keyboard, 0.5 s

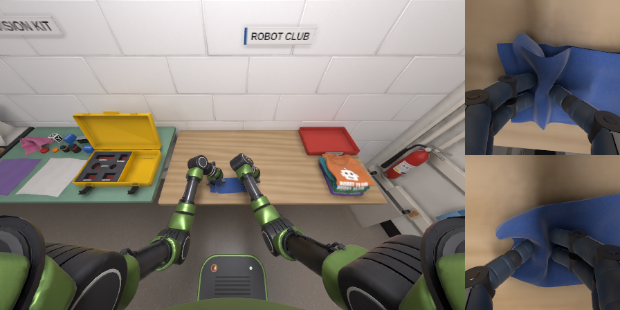R 104 837 432, -1 100 0, -100 -1 -4, 16, tips 0 -17 146, 12 16 147, -12 16 147. L -96 836 428, 0 100 1, 100 0 4, 15, tips 0 15 146, 12 -16 147, -12 -16 147. Base. Head 0 52. Camera 856, 0 79 61, 100 0 0

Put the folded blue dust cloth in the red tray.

R> a6 x16 thumb 0 7 0 index 0 -6 0 middle 0 -7 0 L> d6 s1 x15 thumb 0 -5 -1 index 0 7 0 middle 0 7 -1
